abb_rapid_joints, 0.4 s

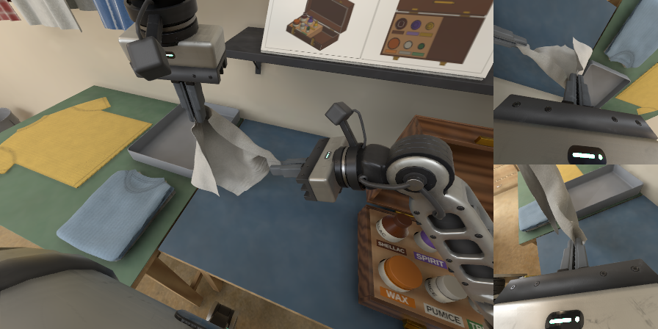R joints 36 24 -43 125 -119 70 -9, 372 54 206, 19 81 -55, 98 -22 1, 2. L joints 143 52 -117 126 115 -85 76, 344 199 317, 15 3 -99, -18 98 0, 2. Torso joints 424. Base. Head 20 48. Camera 114 27 495, 63 23 -74, 34 -94 0
T_ROB_R: MoveAbsJ [36.0,24.0,-43.2,124.7,-118.7,69.8,-9.1], vmax, fine, tool0;
T_ROB_R: g_MoveTo 1.8;
T_ROB_L: MoveAbsJ [142.8,52.4,-117.2,126.0,115.4,-84.8,75.8], vmax, fine, tool0;
T_ROB_L: g_MoveTo 2.0;
Set_torso [423.6];
Set_base [0.0,0.0,0.0];
Set_head [20.0,47.9];

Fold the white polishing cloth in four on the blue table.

T_ROB_R: MoveAbsJ [43.0,22.8,-43.9,125.1,-115.2,78.8,-4.6], vmax, fine, tool0;
T_ROB_R: g_MoveTo 0.0;
T_ROB_L: MoveAbsJ [141.7,54.0,-116.5,126.5,115.4,-85.3,59.6], vmax, fine, tool0;
T_ROB_L: g_MoveTo 0.0;
